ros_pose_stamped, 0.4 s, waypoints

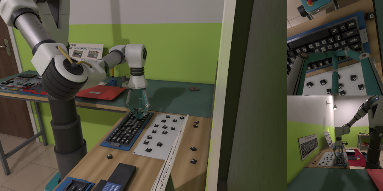R 380 22 24, 0 1 -100, 81 59 1, 0, tips 0 -4 199, 5 2 199, -3 2 199. Base. Camera 628 -825 474, -24 90 -37, 97 25 -3
pose: {position: {x: 0.3795, y: 0.0217, z: 0.0239}, orientation: {x: 0.452, y: 0.892, z: 0.004, w: 0.001}}
gripper: {position: 0.0000}
thumb: {thumb_x: 0.0000, thumb_y: -0.0044, thumb_z: 0.1986}
index: {index_x: 0.0049, index_y: 0.0021, index_z: 0.1989}
middle: {middle_x: -0.0031, middle_y: 0.0018, middle_z: 0.1987}
base: {forward: 0.0000, left: 0.0000, turn_left: 0.000}

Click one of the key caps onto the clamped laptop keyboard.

pose: {position: {x: 0.3911, y: 0.0088, z: 0.0381}, orientation: {x: 0.436, y: 0.900, z: 0.000, w: 0.002}}
gripper: {position: 0.0155}
thumb: {thumb_x: 0.0000, thumb_y: -0.0187, thumb_z: 0.1997}
index: {index_x: 0.0164, index_y: 0.0095, index_z: 0.1991}
middle: {middle_x: -0.0152, middle_y: 0.0091, middle_z: 0.1998}
